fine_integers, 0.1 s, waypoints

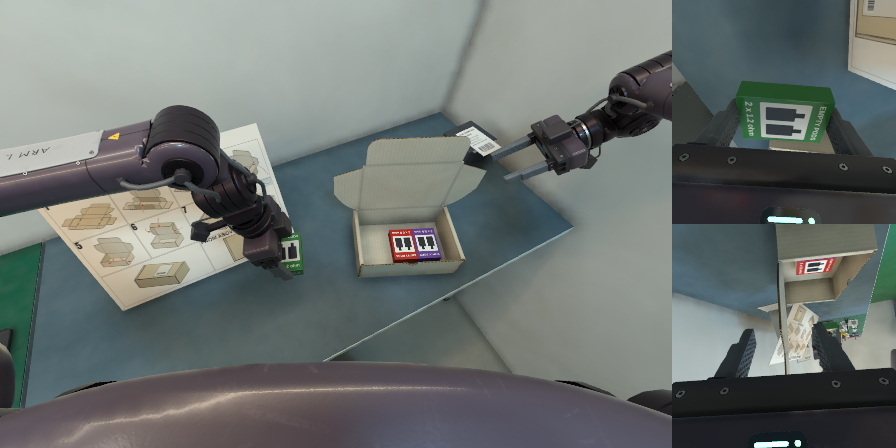R 550 -362 1007, -5 82 -57, -100 -5 1, 60. L 378 99 938, 3 -25 -97, 99 12 0, 84. Base. Head 0 56. Camera 127 -1 1419, 55 0 -83, 0 -100 0
54982,-36170,100723,-16894,16144,8936,5994,37763,9911,93754,19478,22052,-2485,8422,0,0,0,-15,9788

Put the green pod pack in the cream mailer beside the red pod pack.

54945,-36249,100738,-16876,16275,8798,5994,40184,3893,93396,19842,21693,-2625,7820,-9,-50,-3,-62,9794
